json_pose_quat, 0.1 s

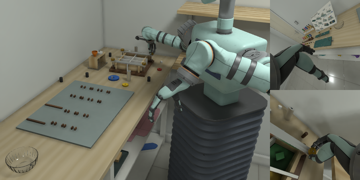R -54 -762 86, 0 0 -100, -82 -57 0, 19, tips 10 23 104, 20 54 105, 4 55 105. L 483 315 361, 0 0 -100, -100 0 0, 81, tips 13 10 103, 18 -89 104, 3 -90 105. Base. Camera 876 921 828, -38 -79 -48, -91 42 2
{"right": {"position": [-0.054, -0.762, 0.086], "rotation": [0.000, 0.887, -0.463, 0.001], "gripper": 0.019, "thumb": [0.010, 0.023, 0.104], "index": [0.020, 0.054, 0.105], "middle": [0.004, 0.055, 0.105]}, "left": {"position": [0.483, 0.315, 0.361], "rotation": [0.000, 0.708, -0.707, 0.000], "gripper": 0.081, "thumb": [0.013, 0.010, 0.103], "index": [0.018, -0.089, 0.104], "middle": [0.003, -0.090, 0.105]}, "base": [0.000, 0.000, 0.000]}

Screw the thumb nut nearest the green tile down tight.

{"right": {"position": [-0.054, -0.762, 0.087], "rotation": [0.000, 0.908, -0.420, 0.000], "gripper": 0.005, "thumb": [0.009, 0.023, 0.104], "index": [0.020, 0.053, 0.105], "middle": [0.004, 0.054, 0.105]}, "left": {"position": [0.484, 0.315, 0.361]}}
